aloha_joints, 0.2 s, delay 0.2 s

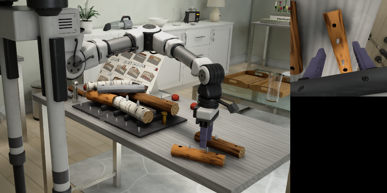R joints -3 99 99 110 84 79 -38, 534 -367 78, 0 0 -100, -92 -38 0, 55. Torso joints 596. Base. Camera -352 -1015 565, 65 70 -30, 73 -68 2
[-0.047, 1.727, 1.721, 1.918, 1.472, 1.381, -0.669, 0.50, 0.596, 0.000, 0.000, 0.000]

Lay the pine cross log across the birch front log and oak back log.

[-0.065, 1.723, 1.730, 1.947, 1.485, 1.370, -0.672, 0.50, 0.596, 0.000, 0.000, 0.000]
